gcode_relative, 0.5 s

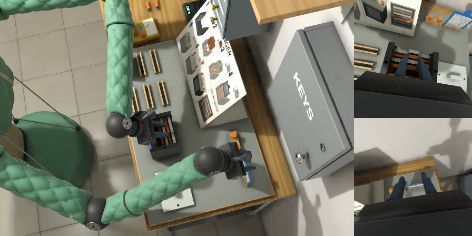R 1028 -385 207, 69 9 -72, 13 -99 0, 43. L 750 -219 133, 66 8 -74, 13 -99 0, 27. Camera 796 -669 1499, 1 34 -94, 99 -11 -3

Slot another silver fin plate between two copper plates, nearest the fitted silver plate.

T1 G91 G1 X-0.3 Y-0.1 Z0.3
T2 G91 G1 X0.4 Y0.0 Z-1.6 A-0.4 B0.2 C0.0 S42.1
